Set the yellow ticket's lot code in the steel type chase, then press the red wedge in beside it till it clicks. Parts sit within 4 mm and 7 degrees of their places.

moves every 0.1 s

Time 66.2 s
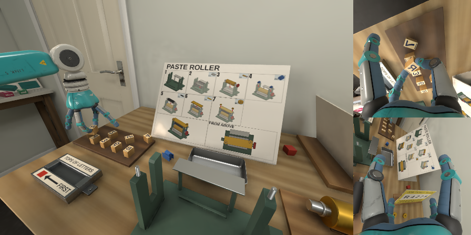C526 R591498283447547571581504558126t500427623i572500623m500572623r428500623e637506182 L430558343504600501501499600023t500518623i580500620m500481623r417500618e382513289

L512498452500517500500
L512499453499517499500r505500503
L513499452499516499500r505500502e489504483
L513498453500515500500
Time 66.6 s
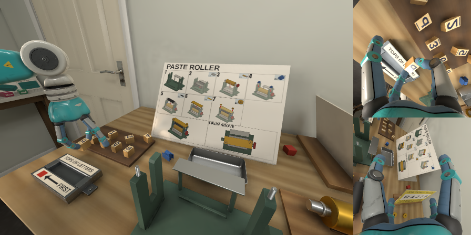C526 R591498283447547571581504558126t500427623i572500623m500572623r428500623e637506182 L434558325505600500523499597023t500518623i576500622m500481623r422500621e375513281

L512499455500514500500
L511499458500512500500
L509501467499508499500
L506503478499504499500
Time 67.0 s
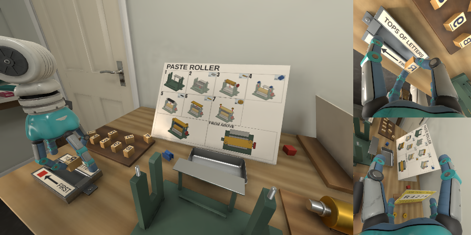C525 R591498283447547571581504558126t500427623i572500623m500572623r428500623e637506183 L440558306505600499540499591023t500518623i576500622m500481623r425500622e373514276

L503503489500502500500
hold
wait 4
L500499500
hold
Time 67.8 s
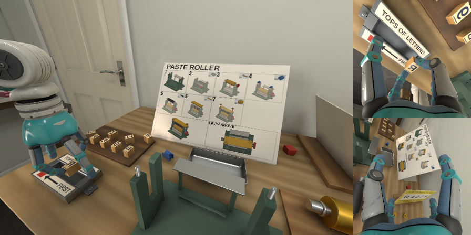C526 R591498283447547571581504558126t500427623i572500623m500572623r428500623e637506182 L440559305504600499542499591023t500518623i576500622m500481623r425500622e373515275

hold
L501508500
L502516499500501500500
L501517499
